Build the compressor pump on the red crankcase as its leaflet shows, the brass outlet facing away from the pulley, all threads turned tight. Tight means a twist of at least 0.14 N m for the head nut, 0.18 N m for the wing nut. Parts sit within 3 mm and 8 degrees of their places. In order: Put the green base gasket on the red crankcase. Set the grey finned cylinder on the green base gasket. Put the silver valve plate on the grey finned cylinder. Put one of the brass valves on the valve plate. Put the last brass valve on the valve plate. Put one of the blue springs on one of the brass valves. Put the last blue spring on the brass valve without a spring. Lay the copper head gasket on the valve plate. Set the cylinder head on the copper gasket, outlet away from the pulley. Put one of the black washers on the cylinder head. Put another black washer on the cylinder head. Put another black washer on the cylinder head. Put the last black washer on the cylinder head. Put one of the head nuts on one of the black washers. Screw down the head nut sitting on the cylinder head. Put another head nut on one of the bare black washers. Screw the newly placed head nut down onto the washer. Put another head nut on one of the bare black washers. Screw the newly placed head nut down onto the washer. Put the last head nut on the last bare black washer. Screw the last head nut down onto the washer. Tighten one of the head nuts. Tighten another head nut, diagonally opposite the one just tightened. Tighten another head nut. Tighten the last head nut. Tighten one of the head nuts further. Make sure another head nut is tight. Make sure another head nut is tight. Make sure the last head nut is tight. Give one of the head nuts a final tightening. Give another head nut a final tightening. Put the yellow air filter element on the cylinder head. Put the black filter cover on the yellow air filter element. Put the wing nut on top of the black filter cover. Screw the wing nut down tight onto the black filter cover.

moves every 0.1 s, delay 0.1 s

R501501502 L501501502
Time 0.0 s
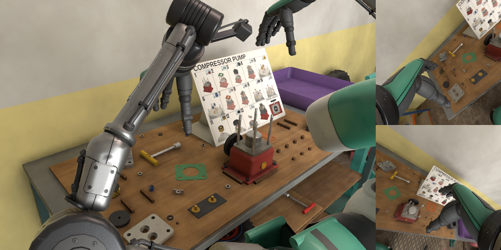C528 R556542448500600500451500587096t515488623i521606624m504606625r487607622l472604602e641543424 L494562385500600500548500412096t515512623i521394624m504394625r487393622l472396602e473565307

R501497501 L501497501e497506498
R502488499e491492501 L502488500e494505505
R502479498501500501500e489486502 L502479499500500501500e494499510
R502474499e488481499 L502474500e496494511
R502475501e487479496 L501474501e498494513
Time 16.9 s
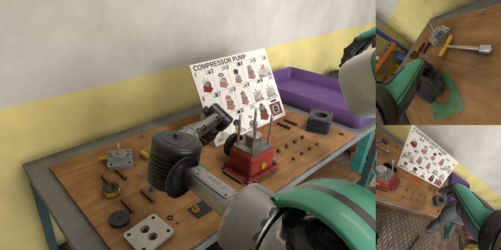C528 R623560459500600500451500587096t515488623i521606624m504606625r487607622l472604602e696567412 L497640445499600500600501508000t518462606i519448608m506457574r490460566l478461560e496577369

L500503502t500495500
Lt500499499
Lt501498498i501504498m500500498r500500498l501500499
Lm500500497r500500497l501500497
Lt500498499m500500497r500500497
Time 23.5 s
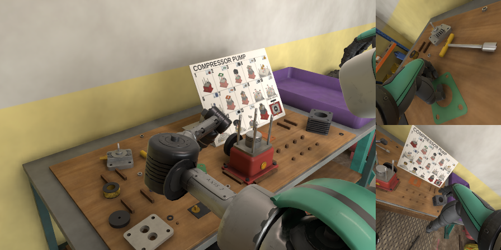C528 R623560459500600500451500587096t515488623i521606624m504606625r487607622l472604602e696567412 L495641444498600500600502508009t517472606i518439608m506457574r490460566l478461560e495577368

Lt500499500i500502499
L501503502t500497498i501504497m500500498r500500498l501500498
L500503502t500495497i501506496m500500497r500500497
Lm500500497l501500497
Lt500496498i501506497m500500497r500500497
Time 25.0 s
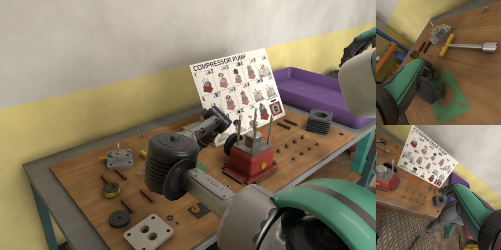C528 R623560459500600500451500587096t515488623i521606624m504606625r487607622l472604602e696567412 L495641444498600500600502508008t518470607i518438608m507456563r490459557l479460552e495577368

L501491502m500500503r500499501l500500502
L501486502500501500500r500500502
L505478504500506500500t499499499m500500503r500501502
L509472506500512500500
L513468508499517500500
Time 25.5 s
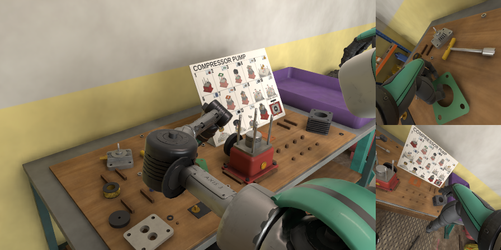C528 R623560459500600500451500587096t515488623i521606624m504606625r487607622l472604602e696567412 L496633444498600500600502502009t517472607i518439608m507456567r490459559l478460553e493573367

L514468509499519500500t500498499l501500501e490480488
L515470509500520500500e490480488
L515471508500520500500
L515470509500520499500m500500499
L515469509500520499500t499498498
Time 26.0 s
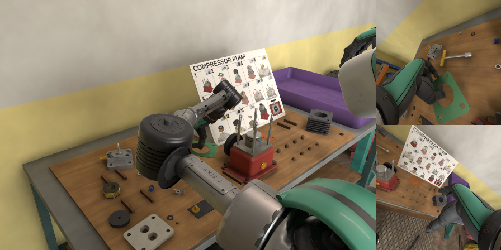C528 R623560459500600500451500587096t515488623i521606624m504606625r487607622l472604602e696567412 L504617447498600501595502469009t518472607i518439608m507456567r490459559l479460554e491565364

L515469509500521500500l500500499
L516470509500521500500
L515470509500520500500e493486488
L515471509499520500500e494486488
L515472509500520500500
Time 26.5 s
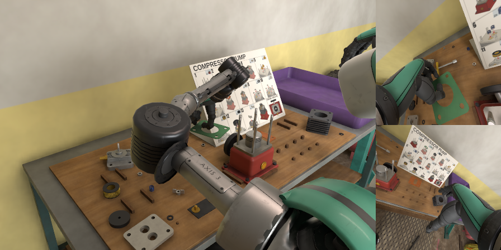C528 R623560459500600500451500587096t515488623i521606624m504606625r487607622l472604602e696567412 L511601451498600502578502437009t517471606i518439608m507456566r490459559l479460553e491558362

L515474509500521499500
L515481509500521499500
L514485510500520500500
L515491510500520500500
L515495509500520500500
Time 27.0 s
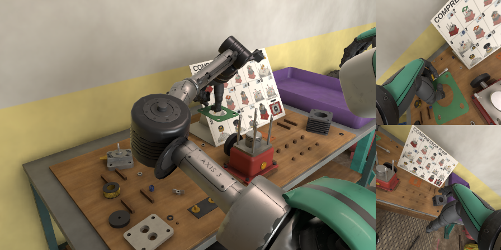C528 R623560459500600500451500587096t515488623i521606624m504606625r487607622l472604602e696567411 L519589455499600502551502414009t517471606i518439608m507456566r490459559l479460553e491556361

L515499509500521499500
L515500509500521499500
L515502509499520500500e495504496
L515502509500520500500r500499499e496504498
L515502510500520500500e497505499
